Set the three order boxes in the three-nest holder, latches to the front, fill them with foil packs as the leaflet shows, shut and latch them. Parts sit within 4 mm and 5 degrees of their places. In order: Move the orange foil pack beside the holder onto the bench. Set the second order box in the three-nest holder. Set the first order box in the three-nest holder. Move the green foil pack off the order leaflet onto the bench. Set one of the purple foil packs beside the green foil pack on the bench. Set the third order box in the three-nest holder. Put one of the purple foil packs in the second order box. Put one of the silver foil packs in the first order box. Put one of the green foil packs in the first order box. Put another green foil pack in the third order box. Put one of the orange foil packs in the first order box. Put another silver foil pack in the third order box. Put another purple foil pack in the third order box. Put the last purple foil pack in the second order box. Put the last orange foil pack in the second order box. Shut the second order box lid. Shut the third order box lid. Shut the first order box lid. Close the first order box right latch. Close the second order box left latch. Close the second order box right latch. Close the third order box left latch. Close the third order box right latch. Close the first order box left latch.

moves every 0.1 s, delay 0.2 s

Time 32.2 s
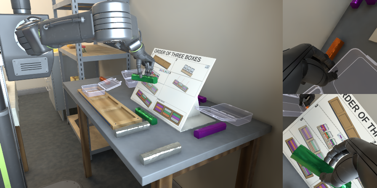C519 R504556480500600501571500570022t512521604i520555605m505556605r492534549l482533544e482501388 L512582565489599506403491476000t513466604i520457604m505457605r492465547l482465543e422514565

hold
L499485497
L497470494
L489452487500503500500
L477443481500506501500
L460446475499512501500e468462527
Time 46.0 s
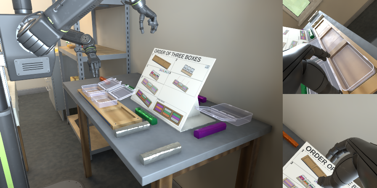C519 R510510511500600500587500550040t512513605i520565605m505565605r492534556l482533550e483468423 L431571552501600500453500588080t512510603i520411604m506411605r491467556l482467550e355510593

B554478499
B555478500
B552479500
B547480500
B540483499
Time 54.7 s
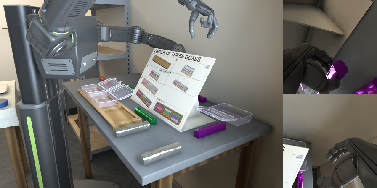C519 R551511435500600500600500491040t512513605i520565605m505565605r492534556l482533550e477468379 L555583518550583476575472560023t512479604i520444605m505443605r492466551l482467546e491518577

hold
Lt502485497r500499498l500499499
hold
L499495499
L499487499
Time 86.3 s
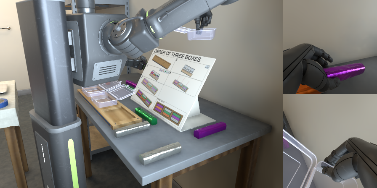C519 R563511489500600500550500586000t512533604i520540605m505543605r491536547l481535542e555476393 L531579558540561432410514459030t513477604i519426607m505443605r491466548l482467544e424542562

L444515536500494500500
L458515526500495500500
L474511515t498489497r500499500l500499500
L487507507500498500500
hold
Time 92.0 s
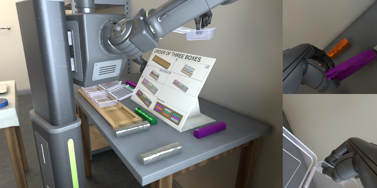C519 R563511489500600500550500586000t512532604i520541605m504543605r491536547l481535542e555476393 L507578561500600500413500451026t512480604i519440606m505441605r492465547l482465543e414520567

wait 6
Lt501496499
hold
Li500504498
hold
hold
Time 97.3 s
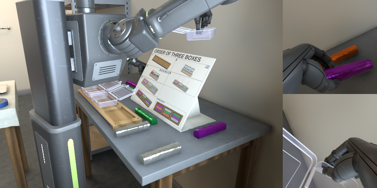C519 R563511489500600500550500586000t512532604i520540605m504542605r491536547l481535542e555476393 L507582575524589462410506457025t511480604i519442605m505441605r492465547l482465543e405524566

L499524502498500498500
L499520500
L499513499i500502500
L499507499
Lt501497500
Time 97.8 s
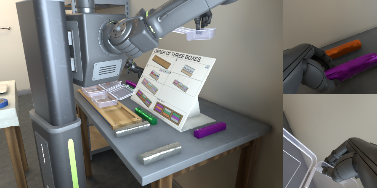C519 R563511489500600500550500586000t512532604i520540605m504542605r491536547l481535542e555476393 L507592577529585456410509457025t512480604i519442605m505441605r492465547l482465543e407533564

hold
Lt501497500
hold
hold
Li500502499
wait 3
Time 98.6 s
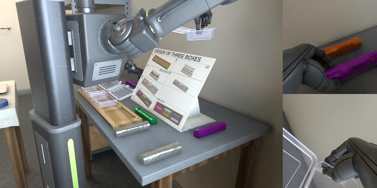C519 R563511489500600500550500586000t512532604i520540605m504542605r491536547l481535542e555476393 L507593577529585457410509457025t512479604i519441605m505441605r492465547l482465543e407534564

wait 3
Lt501498499
Li499502499
Li499502500
hold
Lt500498500
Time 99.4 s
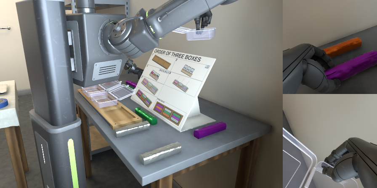C519 R563511489500600500550500586000t512532604i520540605m504542605r491536547l481535542e555476393 L507593577529585457410509457026t512479604i519441605m505441605r492465547l482465543e407534564

hold
hold
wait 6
Li500502499
hold
Lt500497500
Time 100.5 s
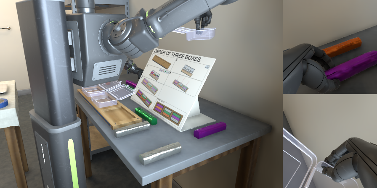C519 R563511489500600500550500586000t512532604i520540605m504542605r491536547l481535542e555476393 L507593577529585457410509457026t512480604i519441605m505441605r492465547l482465543e407534564

Li501502500
hold
hold
Li500502500
hold
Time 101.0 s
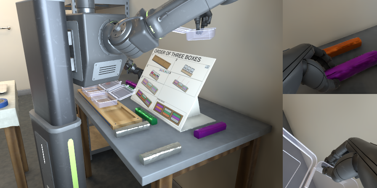C519 R563511489500600500550500586000t512532604i520540605m504542605r491536547l481535542e555476393 L507593577529585457410509457025t512479605i520441605m505441605r492465547l482465543e407534564

Li499501500
Lt501498499
Lt501493499i499506499m500504500
Lt501499499i499501499m500498500
L500500499t500510500i500492500m500488500r500500501l500500501
Lt501516500i500486500m500482499r500502503l501502502
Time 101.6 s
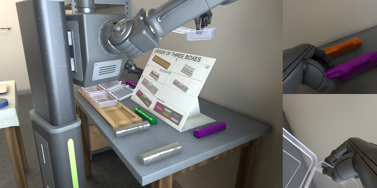C519 R563511489500600500550500586000t512532604i520540605m504542605r491536547l481535542e555476393 L507593577529585457410509457025t512479604i519441605m505442605r492465547l482465543e407534564

Lt501515500i501486500m500488499r500501505l500502504
L499496499t500508500i501494500m500496500r500501503l500501503
L499491499t500502500r500500502l500500502e500493502
L499481499r500500502l501500501e498488503
L500473498502500502500l501500501e497481504
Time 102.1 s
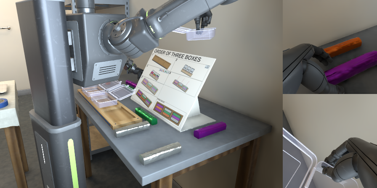C519 R563511489500600500550500586000t512532604i520540605m504542605r491536547l481535542e555476393 L507593577529585457410509457055t513494604i520427605m505426605r492466552l482467547e407534564

L504468491510499507500r500500502l500500501e503468507
L508468483518498513500i500499500r500500502l500500501
L513472475527496519500l500500501
L515478473531495522500l500500501
L514484478529494519500l500500502
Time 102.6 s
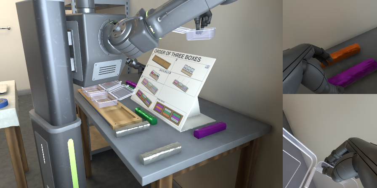C519 R563511489500600500550500586000t512532604i520540605m504542605r491536547l481535542e555476393 L508584575524590464410506457054t513494604i520428605m505427605r492466554l482467548e407525566

L511489485524495515500
L507494491
hold
L500499498
hold
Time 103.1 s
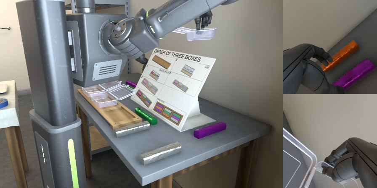C519 R563511489500600500550500586000t512532604i520540605m504542605r491536547l481535542e555476393 L512578569501600498412500453054t513494604i520427605m505427605r492466555l482467550e418516568

hold
L499502499t500499500i500501500m500501500
L501516497500499500500t500495500i500505500m500505500
L502531495
L502539495t500495500i500505500m500505500e513518498
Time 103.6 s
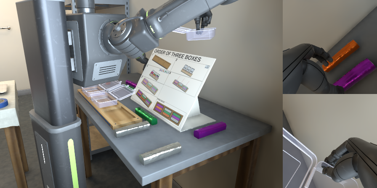C519 R563511489500600500550500586000t512532604i520540605m504542605r491536547l481535542e555476393 L513579568500600500412500453053t513494604i520428605m505428605r492466555l482467550e419516568

L500537497t500495500i500505500m500505500
L499525498i500505500m500505500
Lt500496500i500505500m500505500
L499504499t500496500i500505500m500505500
Lt500496500i500505500m500505500
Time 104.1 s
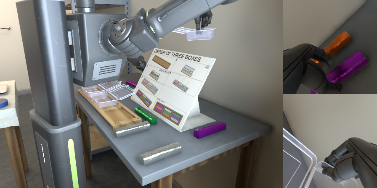C519 R563511489500600500550500586000t512532604i520540605m504542605r491536547l481535542e555476393 L513591567500600500412500452038t513486604i520436605m505436605r492466555l482467550e422522567

Lt500496500i500505500m500505500
Lt500496500i500505500m500506500
Lt500496500i500505500m500506500
L499497499t499500500i500505500m500501500
L499488499t500494499i499502500m500502499l501500499
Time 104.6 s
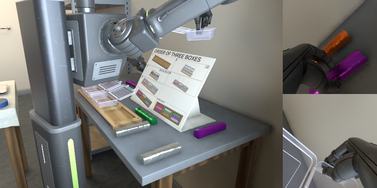C519 R563511489500600500550500586000t512532604i520540605m504542605r491536547l481535542e555476393 L513592567500600500412500452026t513482605i520443605m505443606r492466555l482467550e422522567

L499476499t501488497i499503498m500504497r500500498l501500498
L495464500501498500500t502483496i499505498m500507497
L488457499501496501500i499506498r500500497l501500498
L473454498502491501500i499508498m500508497l500500498e475477502
L458454496502486502500r500500498l500500498
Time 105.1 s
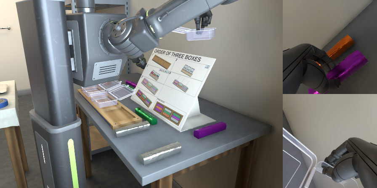C519 R563511489500600500550500586000t512532604i520540605m504542605r491536547l481535542e555476393 L513585567500600500413500451022t513479604i520444605m505444605r492466553l483467549e421520567

L442461495503482502500r500500498l500500498
Rt505528485 L433470495503480503500
L428482495503479503500r500500498l500500498
L429490495502479504500
L440497495502481504500
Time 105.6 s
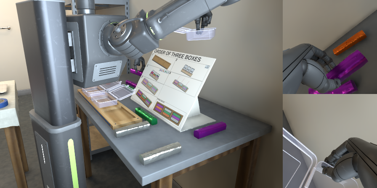C519 R563511489500600500550500586000t512532604i520540605m504542605r491536547l481535542e555477393 L494569566498600504425501434022t513480604i520445605m505445605r492466550l482467546e406513567

L454499496502484503500m500507498r500499498l500499499
L472501497501490503500
hold
L494500499
Lr499499499l500499499
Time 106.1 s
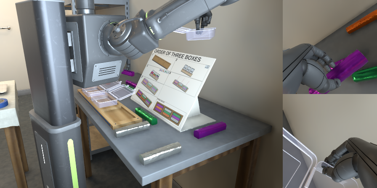C519 R563511489500600500550500586000t512532604i520540605m504542605r491536547l481535542e555477394 L474568565494600505441501420022t513480604i520445605m506445605r492466548l482466544e390513563

hold
hold
B498501499
B492505493
B483511485
B473517477
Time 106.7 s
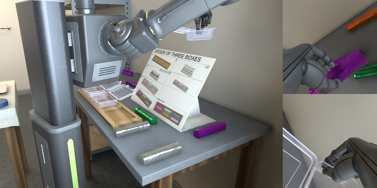C519 R563511489500600500550500586000t512532604i520540605m504542605r491536547l481535542e555477393 L473568565493600505441500419022t513480604i520445605m506445605r491465547l482465543e389513562

B465523470
B458528464
B452533458
B447536454
B444538451
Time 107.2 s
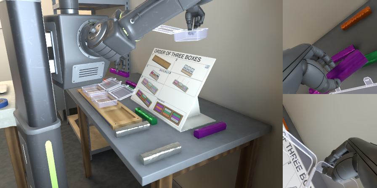C519 R549511475500600500558500582000t512532604i520540605m504542605r491536547l481535542e533477380 L467568558493600506434500425022t513480604i520445605m506445605r491465547l482465543e383513563

B442539450
L499500500 B442540450
B444539451
B447537453
B451534457
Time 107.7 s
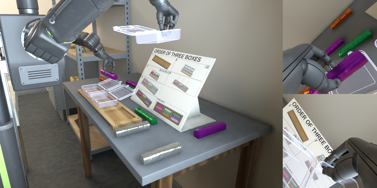C519 R519511451500600500571500570000t512532604i520540605m504542605r491536547l481535542e487477361 L452568547494600507422500437022t513480604i520445605m506445605r491465547l482465543e370513567

B457529462
B464524468
B471519475
B480513483
B489506491
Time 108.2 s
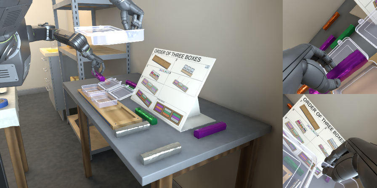C519 R490511436500600500581500559000t512532604i520540605m504542605r491536547l481535542e446477351 L439568541496600507414500449022t513480604i520445605m506445605r491465547l482465543e361513572

hold
hold
hold
hold
Lt500485496i500507498m499508497r500499500
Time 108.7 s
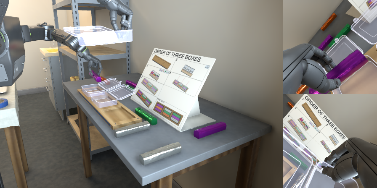C519 R484511433500600500583500556000t512532604i520540605m504542605r491536547l481535542e436477350 L436568539495600508412500452022t513480604i520445605m506445605r491465547l482465543e359513573

hold
hold
hold
R500510502500509500500 L495507495500500499500
R500521504500519501500 L490514492499500499500
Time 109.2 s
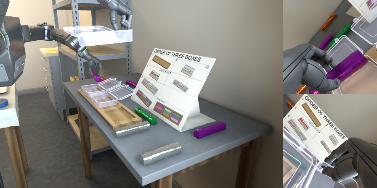C519 R484511433500600500583500556000t512532604i520540605m504542605r491536547l481535542e436477350 L436568539496600508412500452022t513479604i521445605m505445605r491464547l482465543e359513573

R501532507499529501500 L488519491499501498500
R502537509499535502500 L490519492
R503539510499539502500e515482536 L493514495499501499500
R504539510500540501500e516483542
R504539510500541501500e518485546 Lt502485496
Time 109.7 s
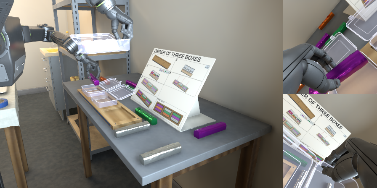C519 R485519435498600499594502534000t512532604i520540605m504542605r491536547l481535542e439474354 L433573537497600507412501453022t513479604i521445605m505445605r491464547l482465543e358515574

R503539510500541501500e516485552
R503540509500541501500e515486557 L499499499
R503544509501540501500e513488562
R503548509501540501500e514495563
R503553509501540501500e518508561
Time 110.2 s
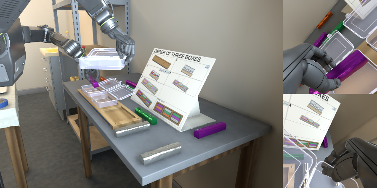C519 R486535439496600501598504478000t512532604i520540605m504542605r491536547l481535542e445468373 L432575536497600506412501453022t513480604i521445605m505445605r491464547l482465543e358516574

R503561509501541501500e523523558
R503568508501540500500e527537553
R503573507501538500500e527546548
R502574506502535500500e524551541
R500564504502528500500e518546532
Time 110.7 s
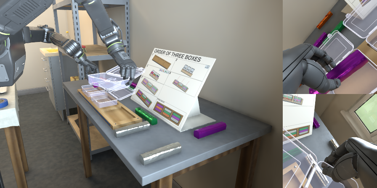C519 R488558443495600504571507430000t512532604i520540605m504542605r491536547l481535542e453472397 L432575536497600506412501453022t513480604i521445605m505445605r491464547l482465543e358516574

R499550503502521500500
R499530501501512500500
hold
hold
hold
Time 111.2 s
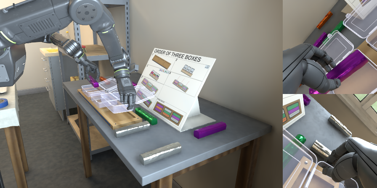C519 R489582445497600507540508409000t512532604i520540605m504542605r491536547l481535542e460488409 L432575537497600506412501453022t513480604i521445605m505445605r491464547l482465543e358516574

hold
hold
hold
R500499498
R500499497 L500499498
hold
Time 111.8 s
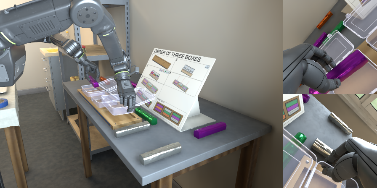C519 R489583445497600508539508408000t512532604i520540605m504542605r491536547l481535542e460489410 L432575536497600506412501453022t513480604i521445605m505445605r491464547l482465543e358516574

hold
hold
hold
R493502500501500500500 L492499499500499500500
R488506501502499500500 L487499500
R488511501 L486499499
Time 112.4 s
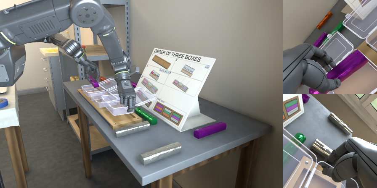C519 R489583445497600508539508408000t512532604i520540605m504542605r491536547l481535542e460489409 L433575536497600506412501453022t513480604i521445605m505445605r491464547l482465543e358516574

R492515500 L491500499
R497517499 L496500499
R501515498e505516501
R502511497500500498500e504512498
R501507497500500496500e504511496
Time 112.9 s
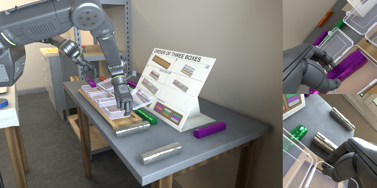C519 R486588445497600509540509409000t512532604i520540605m504542605r491536547l481535542e461491410 L429575536497600506412501452022t513480604i521445605m505445605r491464547l482465543e355516574

R499505498499500493500
R497504500497500492500
R497503500497500493500
hold
hold
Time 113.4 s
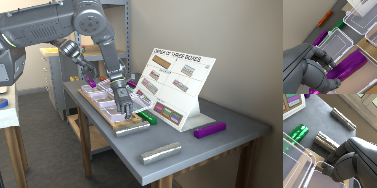C519 R486591445504600507540505409000t512532604i520540605m504542605r491536547l481535542e462495410 L429575536497600506412501452022t513480604i521445605m505445605r491464547l482465543e355516574

hold
hold
R498501498502500497500
R497502498504500494500
R497502498505499493500e505511486
R498502498505499493500e508522476
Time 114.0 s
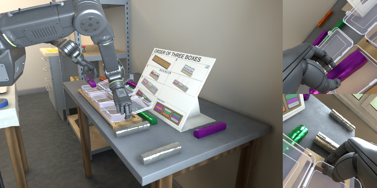C519 R486591445507600506540503409000t512532604i520540605m504542604r491536547l481535542e461495412 L429575536497600506412501452022t513480604i521445605m505445605r491464547l482465543e355516574

Re508523476
R500501498
hold
Rt506529485i495484492m500489494
hold
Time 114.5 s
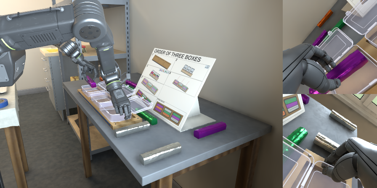C519 R486591445514598511541504409000t512532604i520540605m504542604r491536547l481535542e463500405 L429575536497600506412501452022t513480604i521445605m505445605r491464547l482465543e355516574

hold
R501498499500500501500
R503496500e499496503
R506496502e498494507
R508497503500499499500e498494509
